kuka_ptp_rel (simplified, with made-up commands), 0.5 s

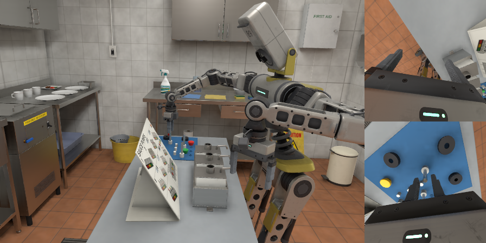R joints 96 67 -122 76 -81 65 36, 446 -479 98, 0 0 -100, -49 -87 0, 30. L joints 125 93 -119 126 -88 95 66, 310 380 233, 1 0 -100, 55 -84 0, 110. Torso joints 465. Base. Camera 629 1033 607, -16 -94 -29, -99 16 2

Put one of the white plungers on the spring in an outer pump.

R: PTP_REL {A1 -3.79, A2 -1.64, A3 -0.10, A4 -2.20, A5 0.78, A6 -3.51, A7 -0.66}
